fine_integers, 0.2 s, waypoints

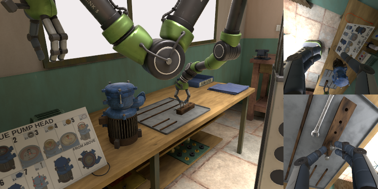R 423 -461 88, -7 -1 -100, -96 -26 7, 19, tips 0 -19 146, 12 18 146, -12 18 146. L 474 509 538, 0 0 -100, 100 -6 0, 50, tips 0 34 145, 12 -33 147, -12 -33 146. Base. Camera 5 854 592, 47 -83 -31, -87 -48 -4
42308,-46051,8833,24548,-18756,-693,1947,0,-1902,14551,1151,1755,14635,-1152,1756,14613,47397,50918,53791,22861,21463,-3,5014,0,3437,14529,1151,-3298,14672,-1151,-3277,14625,0,0,0

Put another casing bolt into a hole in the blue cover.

42434,-46164,8886,24548,-18756,-697,1128,0,-1402,14551,1152,1355,14635,-1152,1356,14613,47413,50900,53790,22863,21466,-1,4986,0,3459,14567,1151,-3307,14666,-1152,-3255,14628,-5,16,0
